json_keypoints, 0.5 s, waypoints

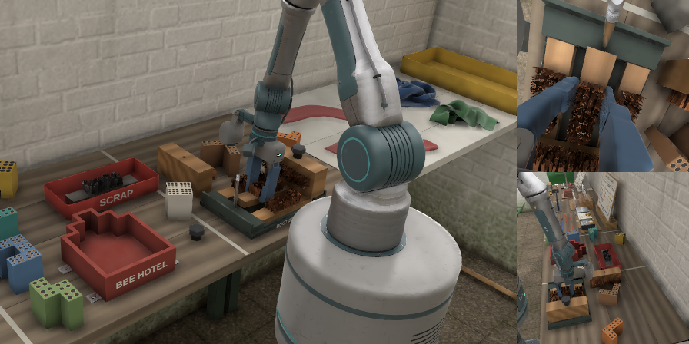R 411 -45 45, 0 12 -99, 100 6 0, 39. Base. Camera -560 900 843, 62 -62 -48, -66 -75 11
{"arm": {"points": [411.5, -59.5, 164.4, 381.8, -46.8, 45.1, 440.6, -43.5, 45.4]}, "base": [0.0, 0.0, 0.000]}

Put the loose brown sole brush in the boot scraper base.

{"arm": {"points": [412.4, -58.0, 159.5, 388.1, -51.1, 39.7, 435.7, -48.3, 39.7]}}
